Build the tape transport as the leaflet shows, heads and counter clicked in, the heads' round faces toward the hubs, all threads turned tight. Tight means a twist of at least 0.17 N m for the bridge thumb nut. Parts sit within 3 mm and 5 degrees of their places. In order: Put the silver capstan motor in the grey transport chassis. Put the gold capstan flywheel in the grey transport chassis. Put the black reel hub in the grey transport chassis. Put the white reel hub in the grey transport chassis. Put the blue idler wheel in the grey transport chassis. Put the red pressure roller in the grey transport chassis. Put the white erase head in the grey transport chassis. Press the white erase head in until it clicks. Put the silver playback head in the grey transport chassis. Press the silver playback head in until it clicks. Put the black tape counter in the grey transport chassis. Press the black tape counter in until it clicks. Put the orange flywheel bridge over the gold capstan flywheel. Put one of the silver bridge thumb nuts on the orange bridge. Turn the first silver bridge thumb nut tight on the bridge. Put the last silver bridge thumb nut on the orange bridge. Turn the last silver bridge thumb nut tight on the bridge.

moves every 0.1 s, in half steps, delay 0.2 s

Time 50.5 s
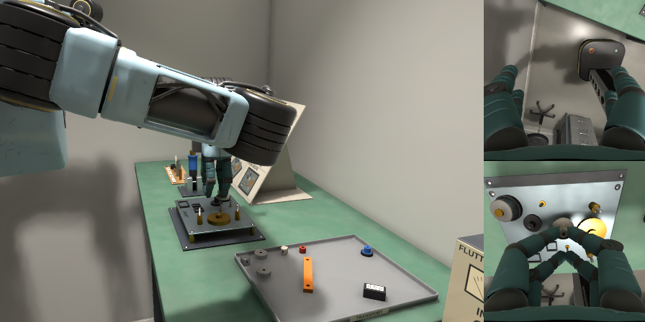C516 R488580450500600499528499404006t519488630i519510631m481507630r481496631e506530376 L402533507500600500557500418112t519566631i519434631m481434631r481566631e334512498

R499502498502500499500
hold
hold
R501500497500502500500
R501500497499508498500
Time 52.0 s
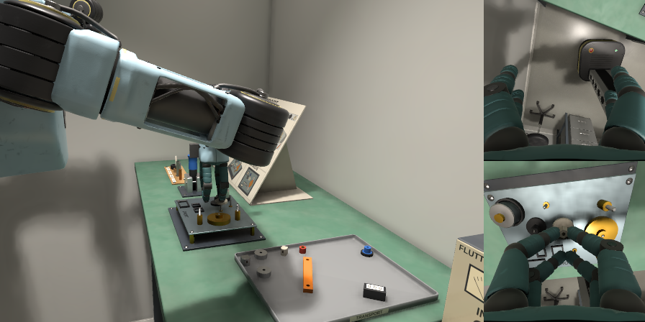C516 R488583452501600497521497402006t519488630i519510631m481507630r481496631e505531379 L402533507500600500557500418112t519566631i519434631m481434631r481566631e334512498

R501514497
R501514497
R499514498
R499514498
R499510498
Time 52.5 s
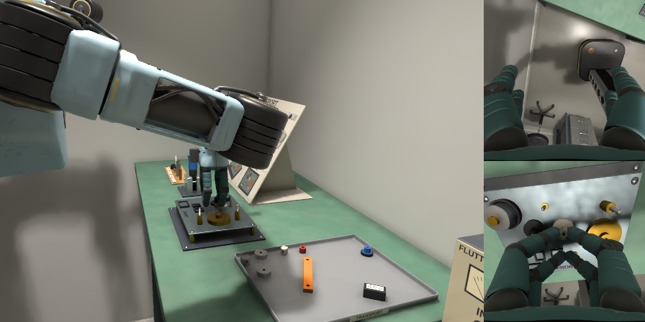C516 R488586452501600497521497402006t519488630i519510631m481507630r481496631e504532379 L402533507500600500557500418112t519566631i519434631m481434631r481566631e334512498

hold
R501502497
hold
hold
Rt500503499i500495498m500495498r500505498
Rt500501500i500501500m500499500r500499500
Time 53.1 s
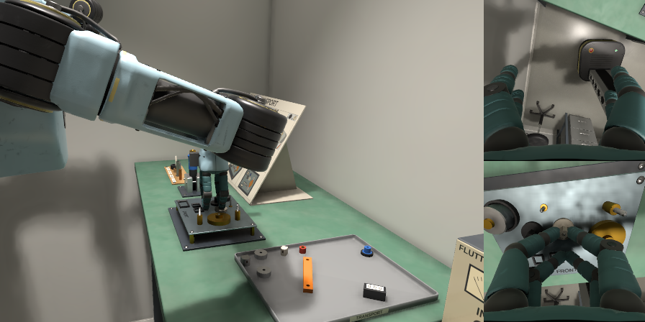C516 R488588452501600497521497402006t519488630i519510631m481507630r481496631e504533379 L402533507500600500557500418112t519566631i519434631m481434631r481566631e334512498

Rt500498500i500502500m500502500r500498500
Rt500496500i500504500m500504500r500496500
Rt500492500i500507500m500509500r500488500
Rm500509500
R499498498t500497501i500504500
Rt500501501
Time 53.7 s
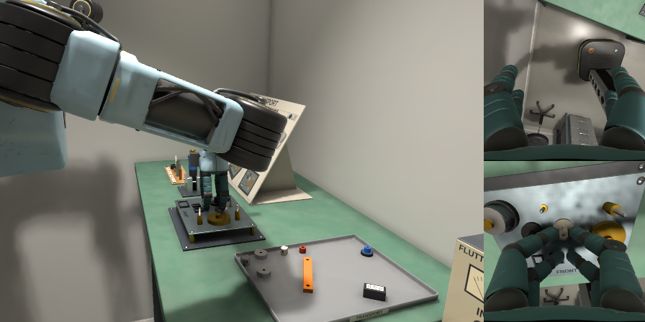C516 R488588452501600497521497402015t519484630i519515631m481511631r481491631e504533379 L402533507500600500557500418112t519566631i519434631m481434631r481566631e334512498

Rr500498500
Rt500501500
R501492497
R499480496
R507460493500498500500
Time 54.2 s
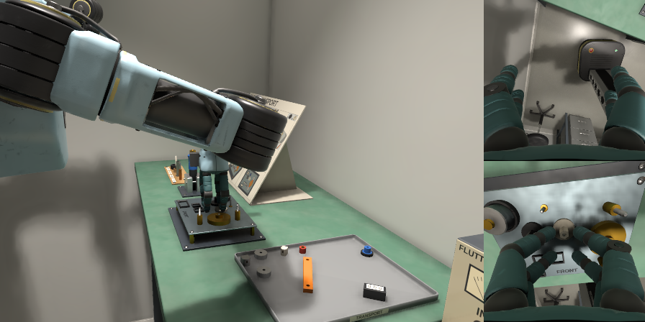C516 R488588452501600497521497402020t519482631i519519631m481518631r481482631e504533379 L402533507500600500557500418112t519566631i519434631m481434631r481566631e334512498

R522438485500496500500
R545428474500492500500
R571430459501488502500
R602446444501486502500
R628468429501482502500
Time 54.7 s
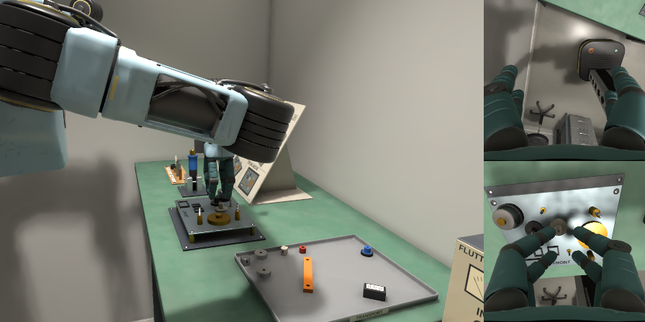C516 R492579450501600497524497403021t519482631i519519631m481518631r481482631e506529377 L402533507500600500557500418112t519566631i519434631m481434631r481566631e334512498

R647486421501478502500
R657494414501476502500
R660504412501474502500
R662516411502474499500
R663532412502476499500
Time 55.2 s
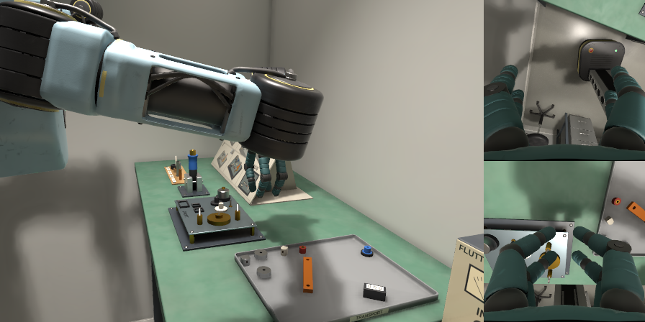C516 R519573436500600498537499407021t519482631i519519631m481518631r481482631e513524362 L402533507500600500557500418112t519566631i519434631m481434631r481566631e334512498

R659550415502476499500
R648562420502478499500
R630566427502480499500
R601558442501484497500
R570544460501488497500
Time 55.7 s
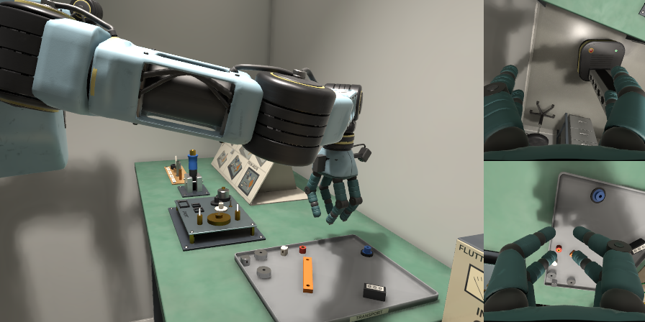C516 R551581419499600500552500415021t519482631i519519631m481518631r481482631e514523353 L402533507500600500557500418112t519566631i519434631m481434631r481566631e334512498

R543528474
hold
hold
hold
hold
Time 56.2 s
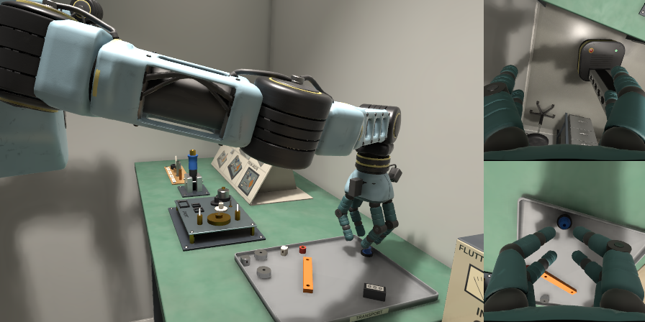C516 R563589412499600500558500418021t519482631i519519631m481518631r481482631e513525355 L402533507500600500557500418112t519566631i519434631m481434631r481566631e334512498

R497506499
R497512499502500499500
R497524499
R499530498
R499530498
R499524498
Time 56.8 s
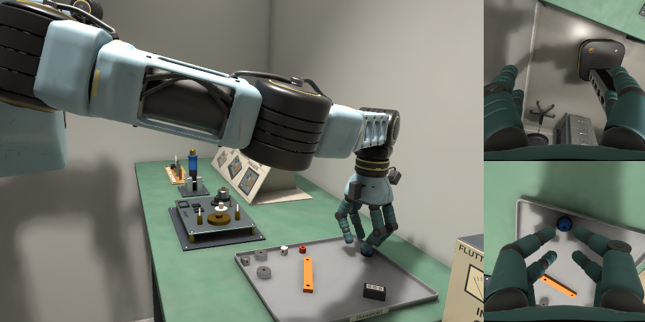C516 R563591412500600500558500418021t519482631i519519631m481518631r481482631e513525355 L402533507500600500557500418112t519566631i519434631m481434631r481566631e334512498

hold
hold
R499502498
hold
hold
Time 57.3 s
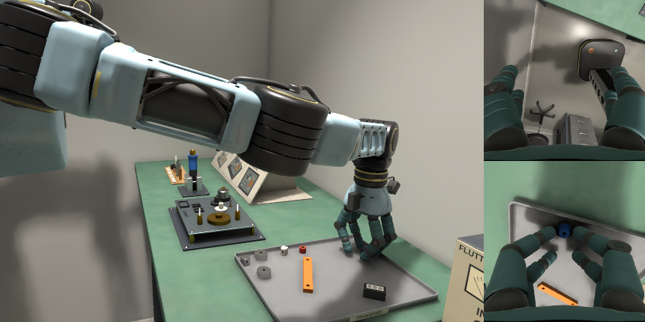C516 R563595412500600500558500418021t519482631i519519631m481518631r481482631e513527356 L402533507500600500557500418112t519566631i519434631m481434631r481566631e334512498

hold
Rt500505500i500495500m500496500r500505500
hold
Rt500505500i500495500m500496500r500505500
Rt500505500i500495500m500496500r500505500
Rt500505500i500495500m500496500r500505500
Rt500500499i500499500m500496501r500505500
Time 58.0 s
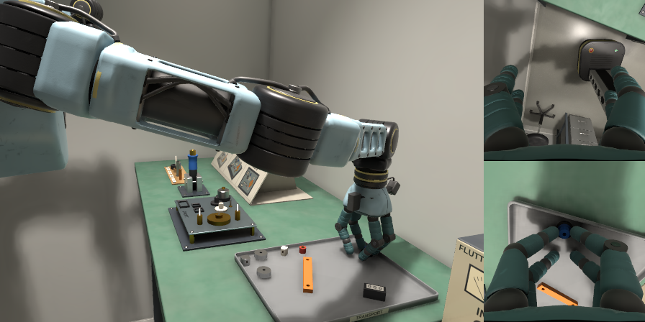C516 R563595412500600500558500418012t519486631i519514631m481515631r481486631e513527356 L402533507500600500557500418112t519566631i519434631m481434631r481566631e334512498

Rt500499499m500496500r500505500
Rm500495500r500505500
Rm500495500r500505500
Rm500495500
Rt500502499i500495498m500497498r500503498
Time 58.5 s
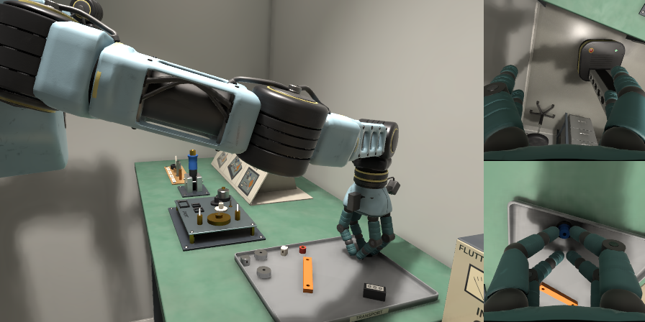C516 R563595412500600500558500418011t519487631i519514632m481509631r481493631e513527356 L402533507500600500557500418112t519566631i519434631m481434631r481566631e334512498

Rt500505498i500490496m500493496r500508496
Rt500506498i500488496m500491495r500510495
Rt500506498
R493492500500496500500i500491496
R484482506500492500500
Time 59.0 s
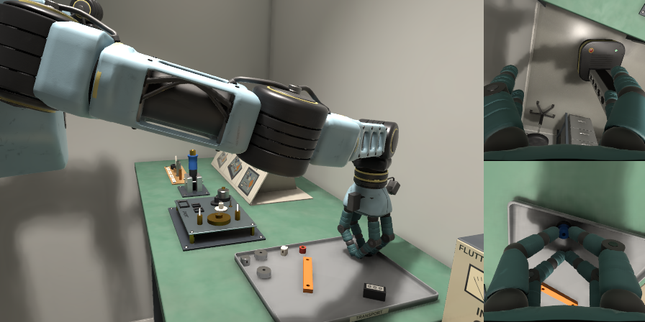C516 R563595412500600500558500418008t519487631i519512631m481507631r481495631e513527356 L402533507500600500557500418112t519566631i519434631m481434631r481566631e334512498

R466462518500480500500i500491496
R444438531500466500500
R419424547500450500500
R392424565500434500500
R374440578500422500500
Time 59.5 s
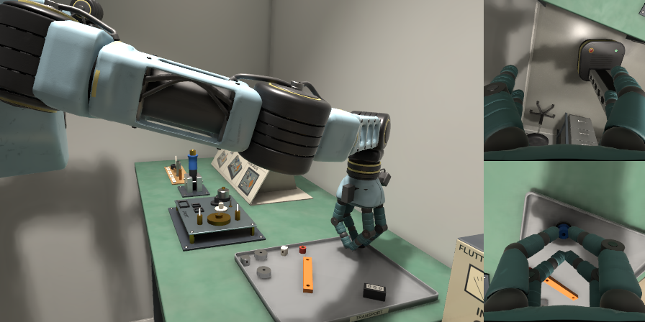C516 R559591415500600500565500424008t519487631i519511631m481507630r481495631e513526354 L402533507500600500557500418112t519566631i519434631m481434631r481566631e334512498

R362462585500414500500
R358482590498412501500
R356492594498410501500
R357498596498410501500
R358498598501412502500
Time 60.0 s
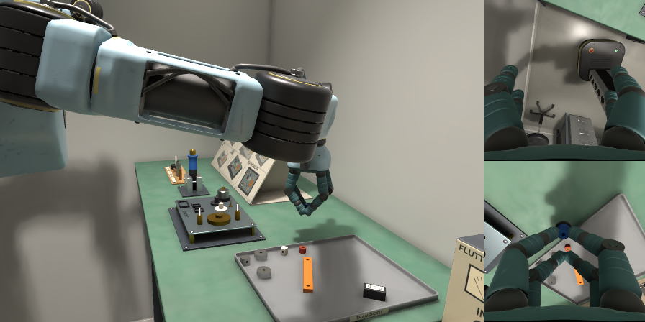C516 R535580431501600500594499467008t519487631i519511631m481507630r481495631e514523357 L402533507500600500557500418112t519566631i519434631m481434631r481566631e334512498

R368502591501418502500
R387506579501428502500
R410512560501444502500
R437516542501460502500
R459516525501476502500
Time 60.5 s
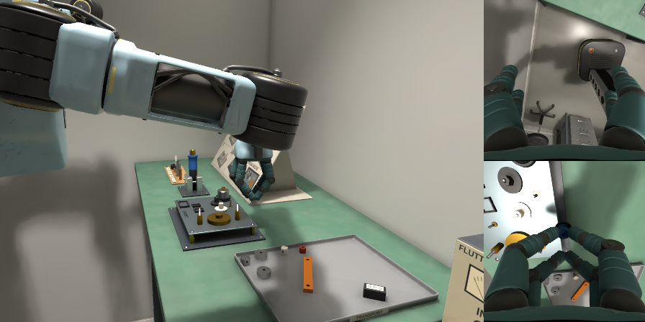C516 R508580450501600500597499525008t519487631i519511631m481507630r481495631e510524373 L402533507500600500557500418112t519566631i519434631m481434631r481566631e334512498

hold
hold
R497500499500498500500
hold
hold
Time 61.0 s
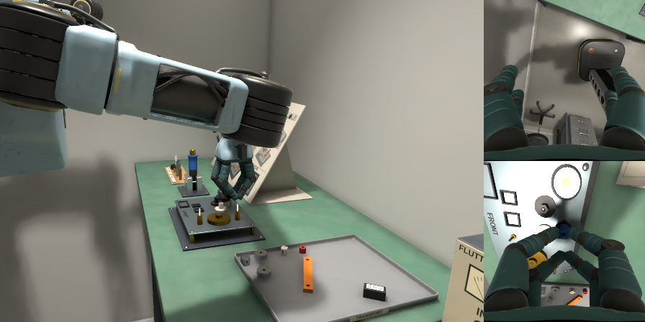C516 R499583456500600500590500543008t519487631i519511631m481507630r481495631e506525380 L402533507500600500557500418112t519566631i519434631m481434631r481566631e334512498

hold
hold
R503500498
R503502498
R502506499
R501508497
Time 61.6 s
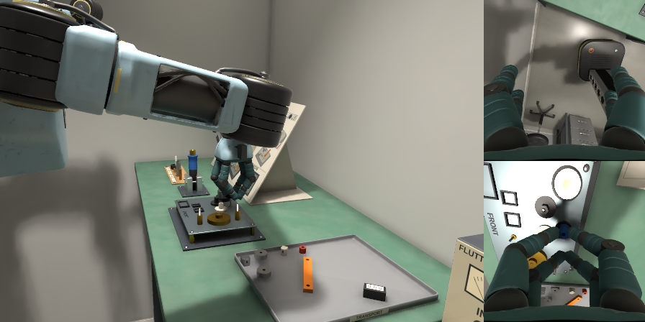C516 R499583456500600500590500543008t519487631i519511631m481507630r481495631e506525380 L402533507500600500557500418112t519566631i519434631m481434631r481566631e334512498

R499510498
R499510498
R499512498
R501512497
R501512497
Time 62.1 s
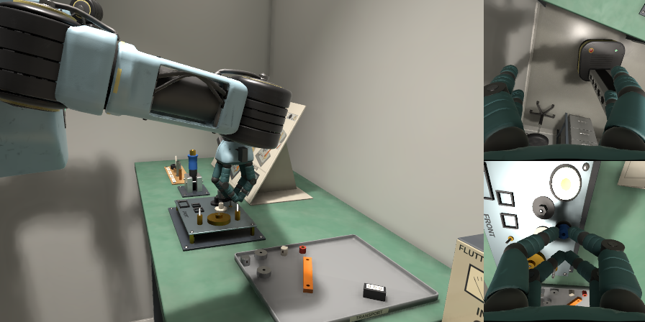C516 R500584456500600500590500543008t519487631i519511631m481507630r481495631e506526380 L402533507500600500557500418112t519566631i519434631m481434631r481566631e334512498

R501512497
R501512497
R501512497
R499512498
hold
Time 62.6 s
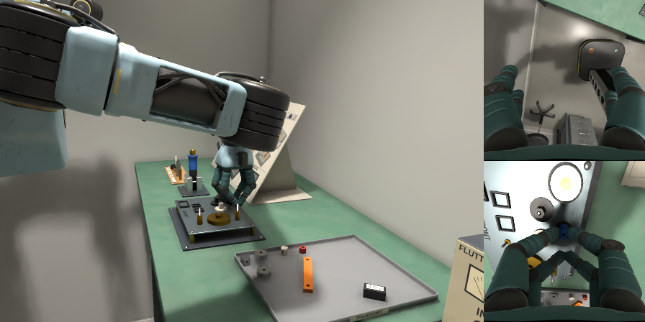C516 R500587456500600500590500543008t519487631i519511631m481507630r481495631e506527380 L402533507500600500557500418112t519566631i519434631m481434631r481566631e334512498

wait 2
Rt500505498i500494498m500494497r500507497
Rt500502499i500498499m500498499r500502499
Rt500499500i500501500m500501500r500499500
R501500497t500497500i500503500m500503500r500497500
Rt500495500i500505500m500505500r500495500
Rt500492500i500508500m500510500r500488500
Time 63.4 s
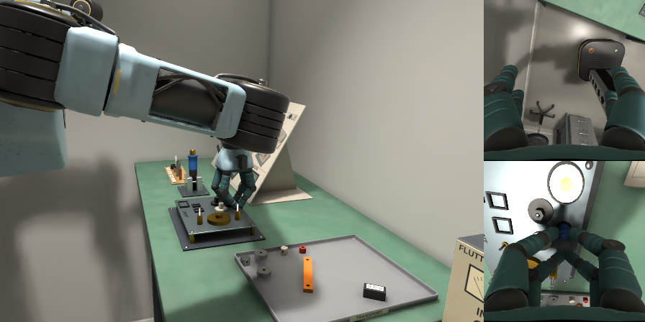C516 R500589457500600500590500543010t519486631i519512631m481508631r481494631e505527380 L402533507500600500557500418112t519566631i519434631m481434631r481566631e334512498

Rt500495500i500506500
Rt500499500i500503500
Rr500496500
hold
R499496496500502500500m500501500
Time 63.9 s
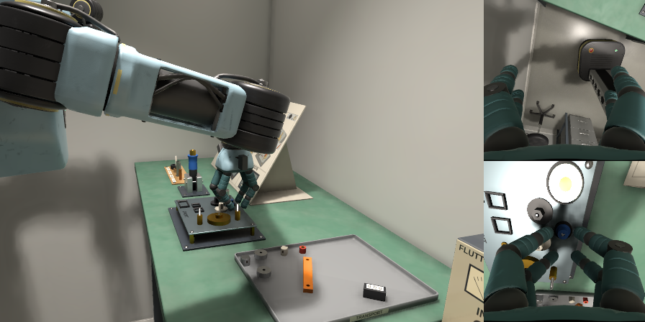C516 R500589457500600500590500543024t519479631i519519631m481517631r481483631e505527380 L402533507500600500557500418112t519566631i519434631m481434631r481566631e334512498

R502486492500508500500
R504472488500518500500
R509448477499538498500
R515430466497558499500
R522426454497582499500
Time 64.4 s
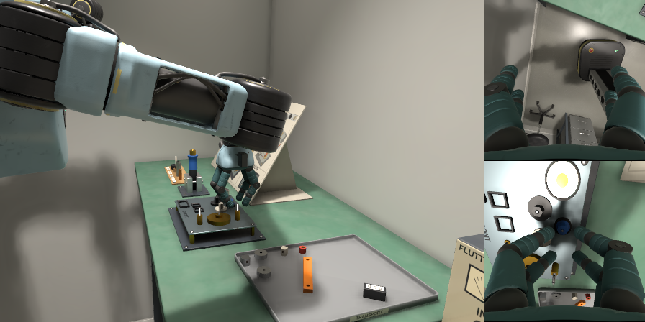C516 R500586456500600500593500537023t519481631i519519631m481519631r481481631e506527380 L402533507500600500557500418112t519566631i519434631m481434631r481566631e334512498

R527436443496600501500
R531458438494614502500
R534476439494622502500e514510452
R536490442493626504500e510514454
R538496445493626504500
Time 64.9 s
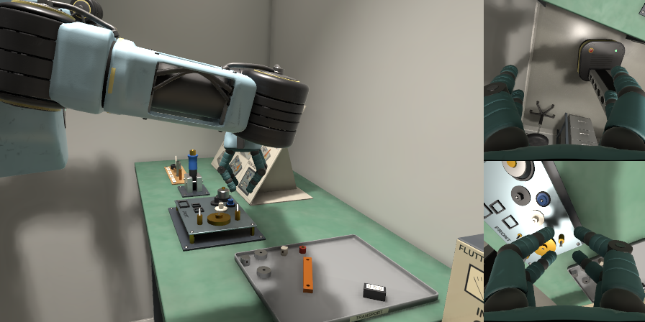C516 R505574446499600498597500476023t519481631i519519631m481519631r481481631e510523372 L402533507500600500557500418112t519566631i519434631m481434631r481566631e334512498

R539498447493626504500
R542498448495626503500
R546500450496628505500
R549502450499628506500
R551512451499628506500
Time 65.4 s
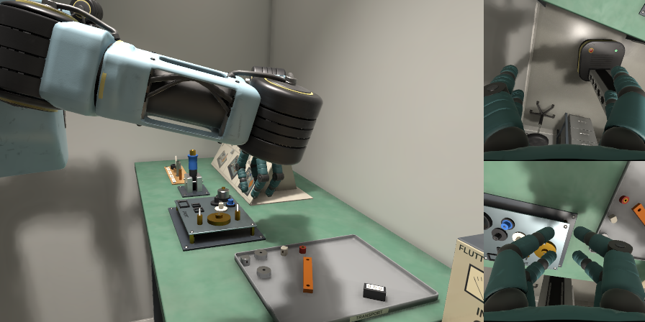C516 R513573436493600497543501410023t519481631i519519631m481519631r481481631e512525362 L402533507500600500557500418112t519566631i519434631m481434631r481566631e334512498

R554524452499626506500
R557544452502624506500
R558558454502620506500
R555564456502608503500
R546562462502592503500
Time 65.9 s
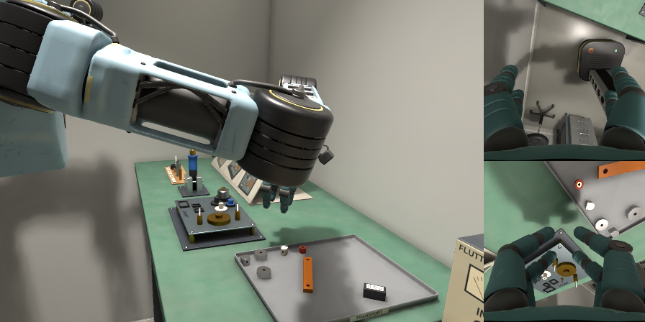C516 R524578426490599506457501410023t519481631i519519631m481519631r481481631e513528350 L402533507500600500557500418112t519566631i519434631m481434631r481566631e334512498

R535550469503568501500
R522534478503546501500
R513518487
hold
R501502497500504500500
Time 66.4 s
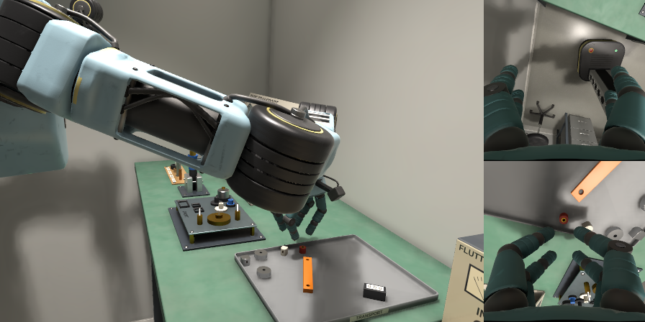C516 R532588420492599512417500445023t519481631i519519631m481519631r481481631e511532341 L402533507500600500557500418112t519566631i519434631m481434631r481566631e334512498

hold
R499500498
hold
R499502498
R499508498497498499500
R499518498
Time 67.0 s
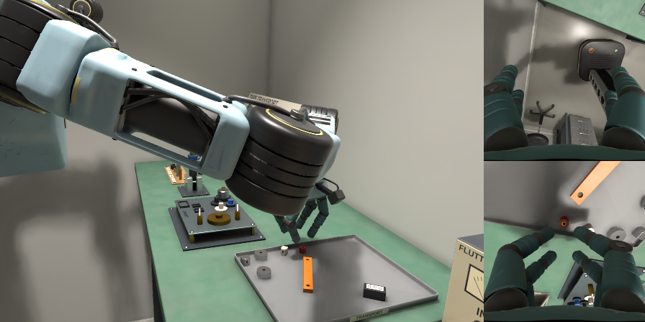C516 R532589420493599512415500447023t519481631i519519631m481519631r481481631e511532341 L402533507500600500557500418112t519566631i519434631m481434631r481566631e334512498

R499528498
R499532498
R499528498
R499520498
hold
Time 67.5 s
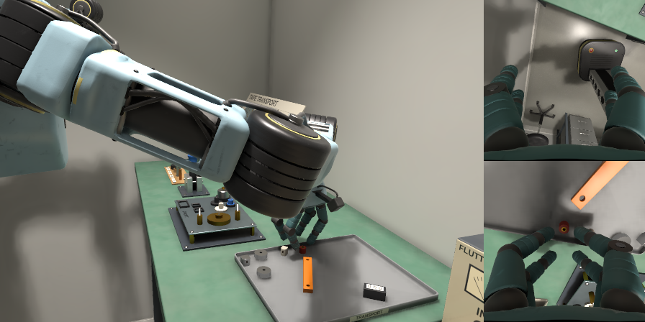C516 R532594420493599511415500447023t519481631i519519631m481519631r481481631e510534342 L402533507500600500557500418112t519566631i519434631m481434631r481566631e334512498

hold
hold
hold
Rt500504500i500495500m500496500r500505500
hold
Ri500495500m500496500r500505500
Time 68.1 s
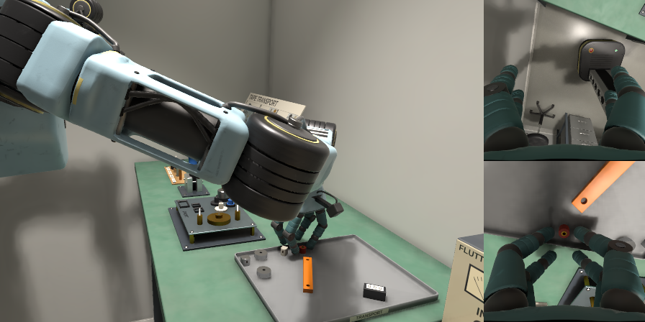C516 R532596420493599511415500447022t519481631i519519631m481519631r481481631e510535342 L402533507500600500557500418112t519566631i519434631m481434631r481566631e334512498

Rt500504500i500495500m500496500r500505500
Ri500495500m500496500r500505500
Rt500504500i500495500m500496500r500505500
Rt500499500i500501500m500496500r500505500
Rm500496500r500505500
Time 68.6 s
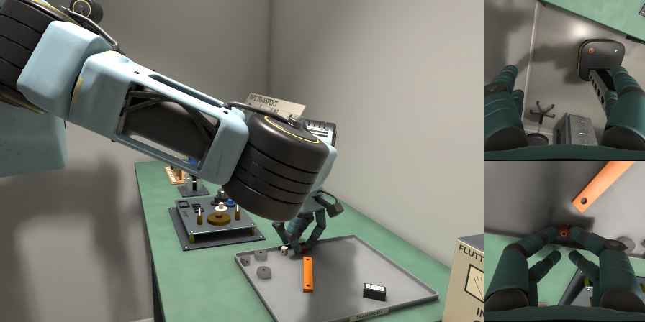C516 R532596420493599511415500447011t519486631i519513631m481513631r481489631e510535342 L402533507500600500557500418112t519566631i519434631m481434631r481566631e334512498

Ri500500499m500496500r500505500
Rm500495500
hold
Rt500502500i500497499m500497499r500504498
Rt500505498i500492497m500493496r500509495
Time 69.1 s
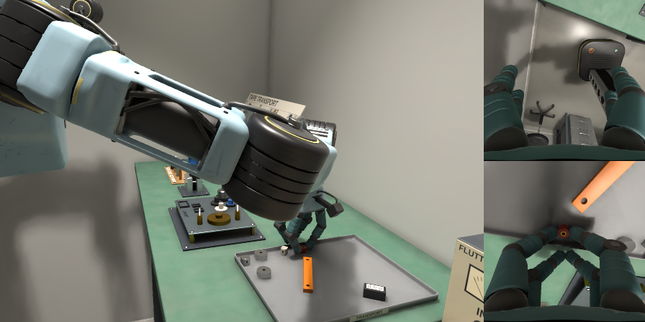C516 R532596420493599511415500447012t519485631i519513631m481508631r481494632e510535342 L402533507500600500557500418112t519566631i519434631m481434631r481566631e334512498

Rt500507497i500489496m500491495r500511494
R499498498t500506498
R499488498
R496474498r500510496
R486448504500498500500i500491497
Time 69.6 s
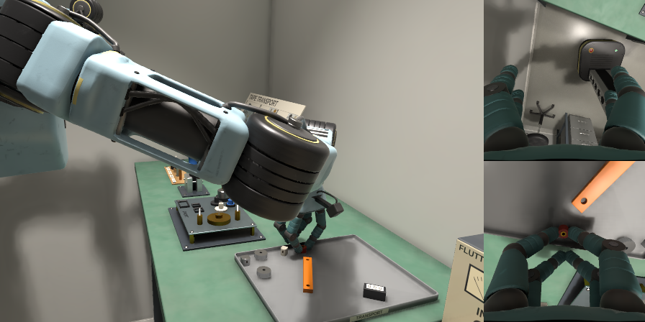C516 R532596420493599511415500447009t519486630i519511630m481507631r481496631e510535342 L402533507500600500557500418112t519566631i519434631m481434631r481566631e334512498

R472424512500494500500
R445414525500486500500
R417418539500478500500
R385438555501470502500
R362460567501464502500
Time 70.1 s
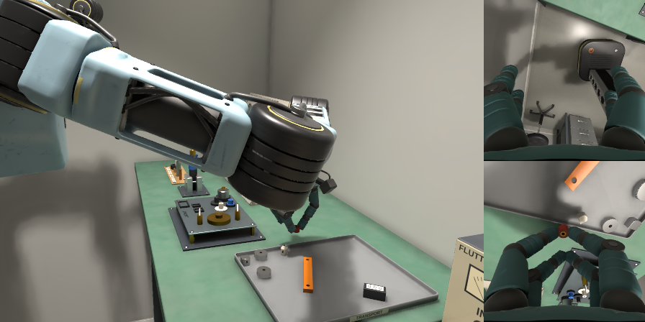C516 R527584423493599511418500443009t519486630i519511631m481507631r481496631e511532342 L402533507500600500557500418112t519566631i519434631m481434631r481566631e334512498

R344480576501460502500
R338492578501460502500
R343502574501460502500
R355510568501464502500
R380520554501470502500
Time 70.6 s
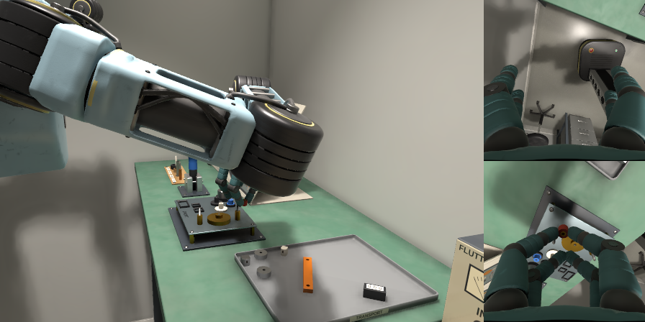C516 R498577437490599509435500424009t519486630i519511631m481508631r481496631e511532354 L402533507500600500557500418112t519566631i519434631m481434631r481566631e334512498

R405530542501476502500
R439530527503484501500
R464524515
hold
hold
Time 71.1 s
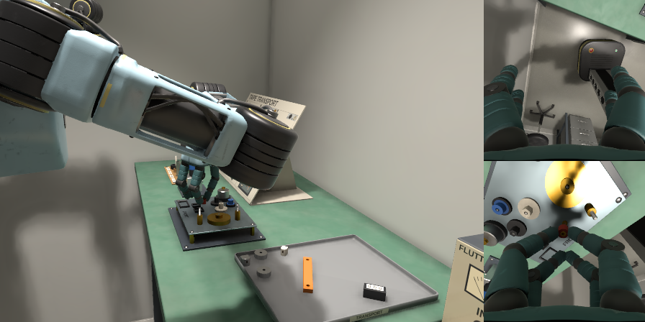C516 R478582447488599507450500414009t519486630i519511631m481508631r481496631e506536370 L402533507500600500557500418112t519566631i519434631m481434631r481566631e334512498

R499502498
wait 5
R499498496
hold
hold
R501500497
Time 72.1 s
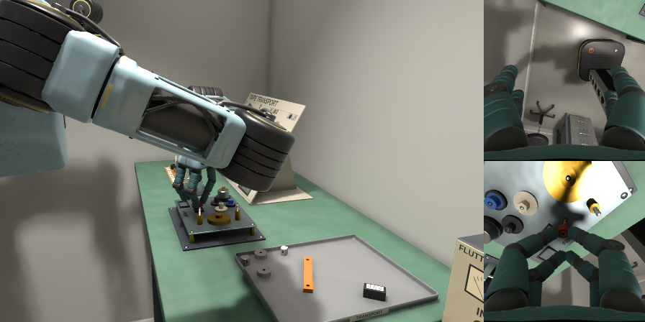C516 R476583448488599508450501413009t519486630i519511631m481508631r481496631e506537371 L402533507500600500557500418112t519566631i519434631m481434631r481566631e334512498

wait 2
R499500496499498498500
R499502496495498496500
R499504496
R498506497496500498500
R498508497
R499510496
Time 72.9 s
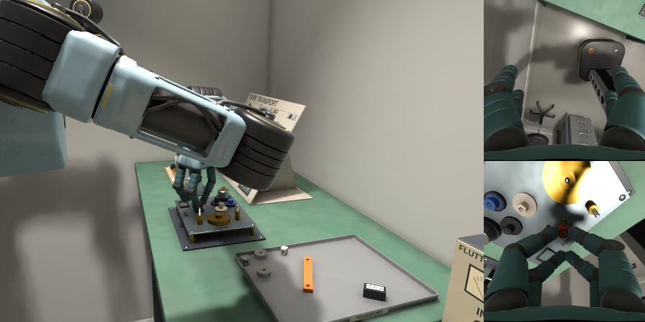C516 R476584447489599506451500413009t519486630i519511631m481508631r481496631e506537372 L402533507500600500557500418112t519566631i519434631m481434631r481566631e334512498

R501512497
R501514497
R499514498
R499512498
R501512497
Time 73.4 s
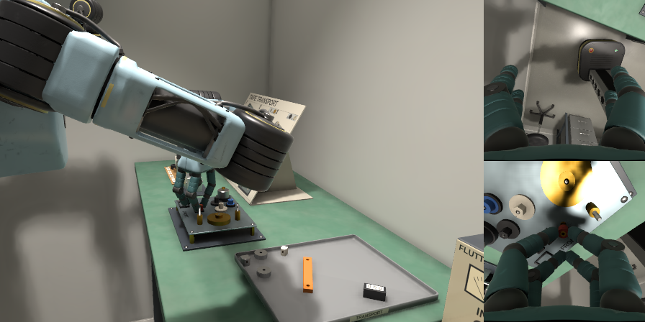C516 R476586447489599505451499413009t519486630i519511631m481508631r481496631e505537372 L402533507500600500557500418112t519566631i519434631m481434631r481566631e334512498

R501512497
R501510497
hold
hold
hold
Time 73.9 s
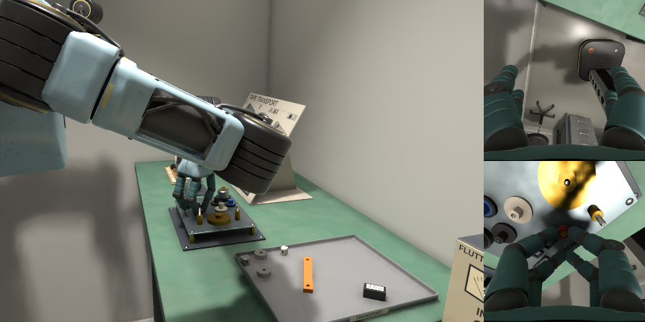C516 R476589447490599505451499413009t519486630i519511631m481508631r481496631e505538371 L402533507500600500557500418112t519566631i519434631m481434631r481566631e334512498

hold
Rt500502499i500495498m500495498r500505498
Rt500499500i500501500m500501500r500500501
Rt500498500i500502500m500502500r500498500
Rt500496500i500504500m500504500r500496500
Rt500493500i500507500m500509500r500488499
Rt500495500i500506500r500487499
Rt500499500i500504500m500507500
Rr500495500
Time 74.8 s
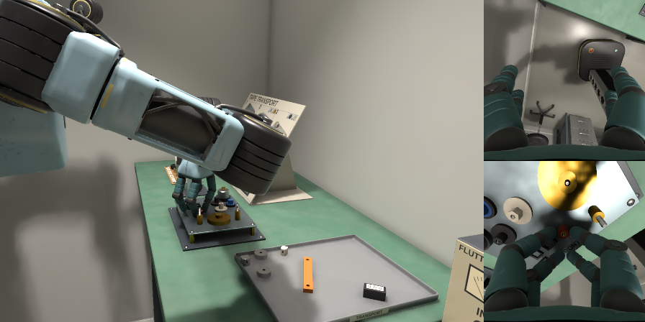C516 R476589447490599505451499413017t519482631i519515631m481512631r481491631e505538371 L402533507500600500557500418112t519566631i519434631m481434631r481566631e334512498

hold
hold
R499492498
R498482497
R501460494
R507436493
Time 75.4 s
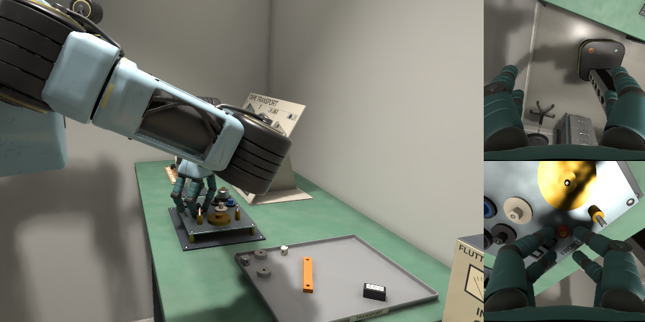C516 R476589447490599505451499413022t519481631i519519631m481519631r481481631e505538371 L402533507500600500557500418112t519566631i519434631m481434631r481566631e334512498

R522424483501500502500
R541428468502500503500
R569444449503500505500
R597464430506502508500
R622486413507502510500
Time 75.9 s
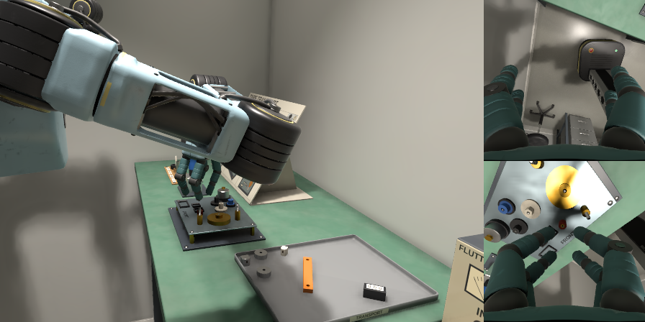C516 R480576444489599506451500413022t519481631i519519631m481519631r481481631e507534369 L402533507500600500557500418112t519566631i519434631m481434631r481566631e334512498

R641506401505502511500
R643526397505500511500
R634544402507500510500
R614556416506500508500
R591562434504502507500
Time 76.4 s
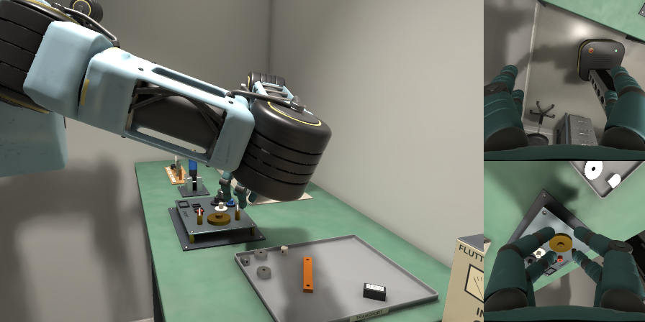C516 R506576427481598510450499413022t519481631i519519631m481519631r481481631e512531348 L402533507500600500557500418112t519566631i519434631m481434631r481566631e334512498

R563556453
R535542474
R515526487
hold
hold
